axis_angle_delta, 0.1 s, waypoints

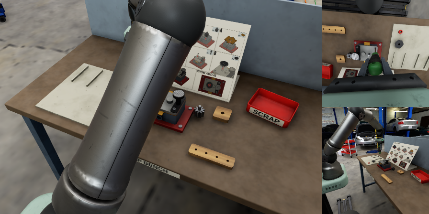R 561 129 240, 0 0 -100, -16 99 0, 33. Camera -47 -217 741, 64 31 -70, 43 -90 -1

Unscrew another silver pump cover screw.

position: 0.1 -0.1 -0.2; rotation: 0.00 0.00 1.00 41.2; gripper: 0.0
